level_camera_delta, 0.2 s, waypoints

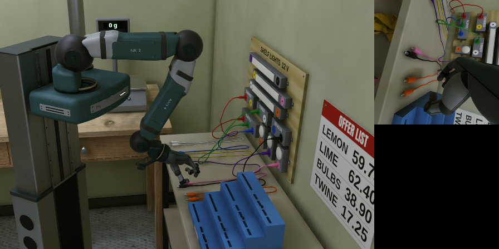R 40 788 1283, 58 68 -45, 61 0 79, 21, tips 17 22 106, 17 72 107, 6 44 74. Base. Camera 854, 1 41 91, 100 -2 0

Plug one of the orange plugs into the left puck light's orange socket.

R498526500499499499501t500500500i500500500m500500500 B500500500
